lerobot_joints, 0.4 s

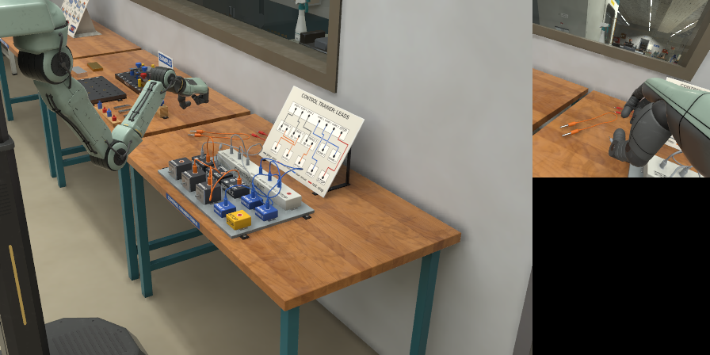R joints -26 24 105 -2 -71 29, 688 331 217, 23 41 -88, 96 2 26, 13, tips 22 33 129, 23 79 131, 8 52 89, -13 48 79. Torso joints 590. Base. Camera -350 -1844 1078, 48 76 -44, 85 -53 1
{"j1.pos": -26.1, "j2.pos": 23.6, "j3.pos": 104.7, "j4.pos": -1.7, "j5.pos": -71.4, "j6.pos": 29.5, "grip.pos": 11, "thumb_x.pos": 21.9, "thumb_y.pos": 33.2, "thumb_z.pos": 129.1, "index_x.pos": 23.3, "index_y.pos": 79.0, "index_z.pos": 130.9, "middle_x.pos": 7.9, "middle_y.pos": 52.1, "middle_z.pos": 89.3, "ring_x.pos": -13.4, "ring_y.pos": 48.4, "ring_z.pos": 79.5, "t1.pos": 590.4, "forward.pos": 0.0, "left.pos": 0.0, "turn_left.pos": 0.0}

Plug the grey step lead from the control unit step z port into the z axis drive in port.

{"j1.pos": -26.1, "j2.pos": 24.1, "j3.pos": 105.2, "j4.pos": -1.7, "j5.pos": -72.3, "j6.pos": 29.4, "grip.pos": 12, "thumb_x.pos": 22.0, "thumb_y.pos": 33.2, "thumb_z.pos": 129.1, "index_x.pos": 22.9, "index_y.pos": 78.7, "index_z.pos": 130.8, "middle_x.pos": 7.9, "middle_y.pos": 52.6, "middle_z.pos": 88.8, "ring_x.pos": -13.9, "ring_y.pos": 48.7, "ring_z.pos": 78.7, "t1.pos": 575.4, "forward.pos": -0.1, "left.pos": 0.0, "turn_left.pos": 0.0}
